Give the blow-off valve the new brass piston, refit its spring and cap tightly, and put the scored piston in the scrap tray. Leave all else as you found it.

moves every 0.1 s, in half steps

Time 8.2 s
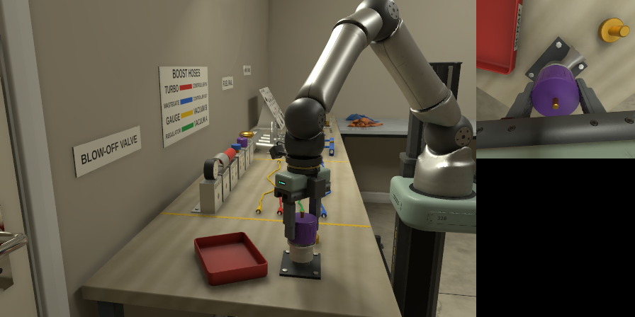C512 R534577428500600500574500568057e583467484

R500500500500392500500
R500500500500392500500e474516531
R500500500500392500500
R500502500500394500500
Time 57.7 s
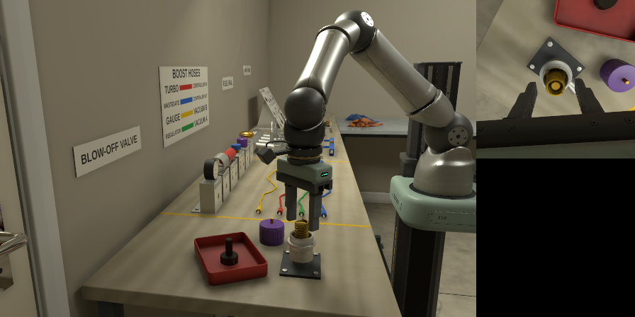C512 R534570429500600500445500583054e574473498

R480436546
R469460571500500500526
R463492586
R461522588
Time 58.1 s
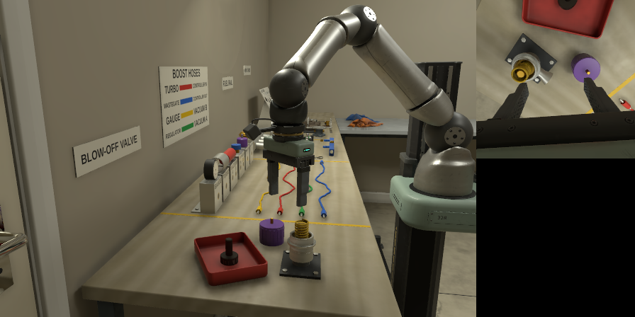C512 R526564445500600500445500583080e579469507

R461544584
R471554567
R482558542
R492546519
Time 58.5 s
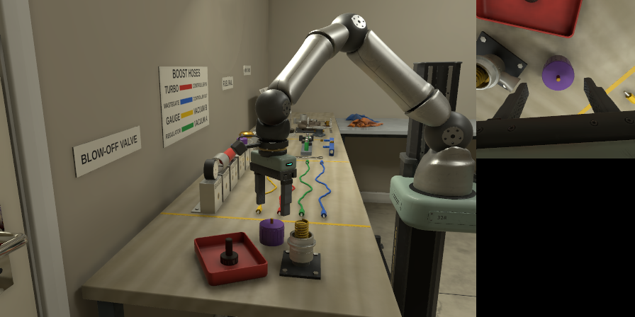C512 R521575457500600500445500583080e576472514

R497522508
R500504502
hold
hold
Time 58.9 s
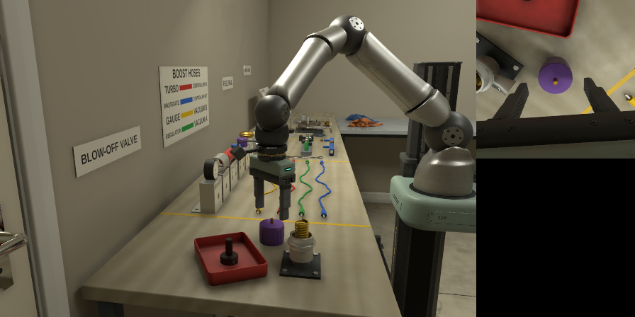C512 R521577458500600500445500583080e575474515

R502534500
R502568500e472532498
R500574500e468536498
R500556500
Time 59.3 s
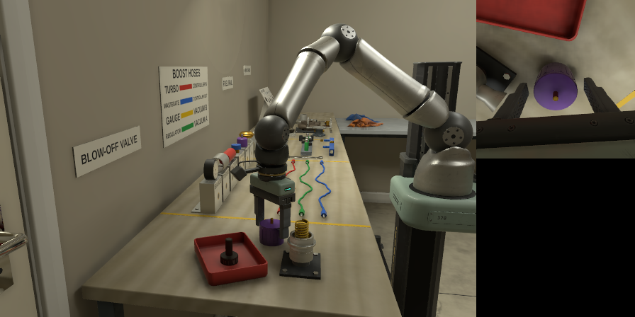C512 R521590458500600500445500583080e570479514

R502530500
hold
R500500500
R500500500500500500466
